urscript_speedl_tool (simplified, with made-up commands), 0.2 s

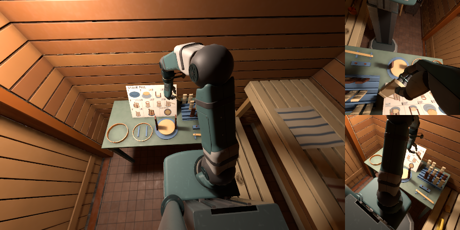R 10 586 530, 36 82 45, -43 57 -70, 7, tips 15 36 124, 24 58 125, 6 57 125. Base. Head -4 58. Camera 1744, 0 85 53, 100 0 0

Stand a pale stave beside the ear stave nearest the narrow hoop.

speedl(in_tool([-0.146, 0.096, -0.074, 0.05, 0.67, 0.91]), a=5)
rq_move(255)
set_thumb([0.000, 0.000, 0.000])
set_index([0.000, 0.000, 0.000])
set_middle([0.000, 0.000, 0.000])
set_base([0.000, 0.000, 0.00])
set_head([0.00, 0.00])
